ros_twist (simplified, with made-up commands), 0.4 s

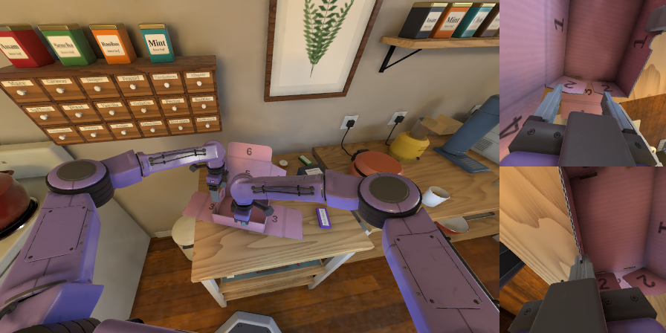R 445 72 61, -1 0 -100, 100 -8 -1, 3. L 553 199 91, -8 1 -100, -99 8 8, 74. Base. Camera 129 10 663, 72 10 -69, 13 -99 0

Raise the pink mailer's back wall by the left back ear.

right_twist: {linear: {x: 0.000, y: 0.000, z: 0.000}, angular: {x: 0.00, y: 0.00, z: 0.00}}
right_gripper: {position: 0.000}
left_twist: {linear: {x: -0.054, y: 0.000, z: -0.030}, angular: {x: -0.02, y: -0.19, z: 0.00}}
left_gripper: {position: 0.070}
cmd_vel: {linear: {x: 0.000, y: 0.000}, angular: {z: 0.000}}
